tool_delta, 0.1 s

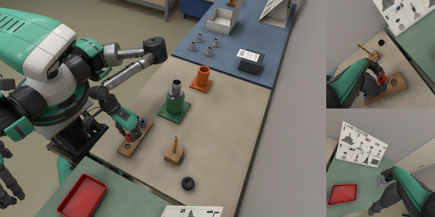R -334 474 190, 0 100 0, 55 0 -84, 96, tips 15 -12 123, 21 106 124, 4 106 125, -13 107 122, -28 104 102. L -127 741 458, 0 100 0, -92 -1 40, 24, tips 15 -28 124, 24 -67 125, 6 -66 125, -10 -40 60, -21 -40 55. Base. Camera 1708, 1 78 63, 100 -1 0

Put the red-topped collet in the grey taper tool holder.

R501499500 L469488463500500500485t502479494i498510497m500510496r500499498l500500498 B500500500
